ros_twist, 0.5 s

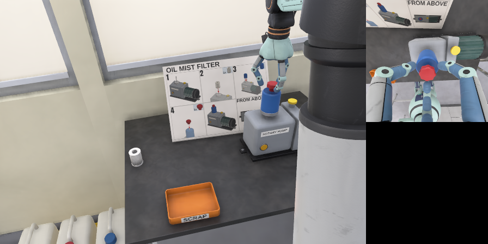R 528 -121 1009, 0 0 -100, -62 -78 0, 52, tips 0 -34 146, 29 17 147, -29 17 146. Base. Camera -129 333 1408, 80 -18 -57, -28 -96 -8

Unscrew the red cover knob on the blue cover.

twist: {linear: {x: 0.000, y: 0.000, z: 0.000}, angular: {x: 0.00, y: 0.00, z: -0.13}}
gripper: {position: 0.043}
thumb: {thumb_x: 0.000, thumb_y: 0.008, thumb_z: 0.000}
index: {index_x: -0.009, index_y: -0.006, index_z: 0.000}
middle: {middle_x: 0.008, middle_y: -0.004, middle_z: 0.000}
cmd_vel: {linear: {x: 0.000, y: 0.000}, angular: {z: 0.000}}
